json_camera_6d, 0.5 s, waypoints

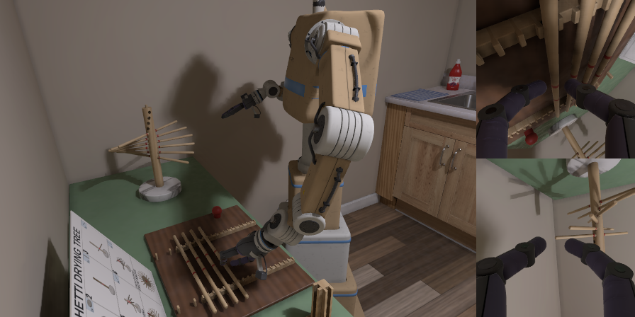R -60 -193 1395, -87 48 13, 2 29 -96, 19, tips 0 -18 146, 0 17 147. L -25 289 869, -58 54 60, -80 -25 -55, 18, tips 0 17 146, 0 -17 147. Base. Camera 654, -5 -92 -39
{"right": {"position": [-0.060, -0.193, 1.395], "rotation": [0.493, 0.831, 0.259, 0.017, 0.288, -0.957], "gripper": 0.019, "thumb": [0.000, -0.018, 0.146], "index": [0.000, 0.017, 0.147]}, "left": {"position": [-0.025, 0.289, 0.869], "rotation": [0.147, 0.802, -0.579, -0.799, -0.249, -0.547], "gripper": 0.018, "thumb": [0.000, 0.017, 0.146], "index": [0.000, -0.017, 0.147]}, "base": [0.000, 0.000, 0.000]}

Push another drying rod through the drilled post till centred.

{"right": {"position": [-0.060, -0.193, 1.395], "rotation": [0.492, 0.832, 0.258, 0.017, 0.287, -0.958], "gripper": 0.019, "thumb": [0.000, -0.018, 0.146], "index": [0.000, 0.018, 0.147]}, "left": {"position": [-0.034, 0.297, 0.879], "rotation": [0.149, 0.798, -0.584, -0.802, -0.248, -0.544], "gripper": 0.019, "thumb": [0.000, 0.018, 0.146], "index": [0.000, -0.018, 0.146]}, "base": [0.000, 0.000, 0.000]}
